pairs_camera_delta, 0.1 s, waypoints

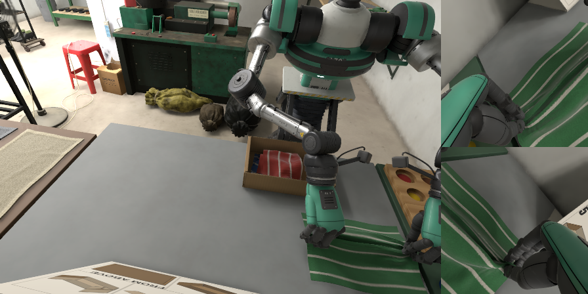R 227 207 567, -7 76 64, 10 65 -76, 0, tips 15 38 125, 22 53 126, 4 53 126, -13 47 121, -28 49 109. L 428 233 552, -6 76 64, 35 -59 73, 0, tips 14 -37 124, 21 -49 125, 5 -51 126, -12 -47 122, -28 -49 109. Base. Camera 1357, 5 -76 -65

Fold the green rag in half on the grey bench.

R: position x=+0 y=-6 z=-5 rotation rx=+0.6 ry=-0.3 rz=-0.2 thumb thumb_x=+1 thumb_y=+19 thumb_z=-7 index index_x=-2 index_y=-11 index_z=-4 middle middle_x=+0 middle_y=-6 middle_z=-3 ring ring_x=+0 ring_y=+0 ring_z=+0 little little_x=+0 little_y=+1 little_z=+0 | L: position x=+0 y=-6 z=-5 rotation rx=+0.3 ry=-0.2 rz=-0.4 thumb thumb_x=+2 thumb_y=-15 thumb_z=-5 index index_x=+0 index_y=+8 index_z=-3 middle middle_x=+0 middle_y=+4 middle_z=-2 ring ring_x=+0 ring_y=-1 ring_z=+0 little little_x=+0 little_y=+0 little_z=+0 | base forward=+0 left=-1 turn_left=+0.0
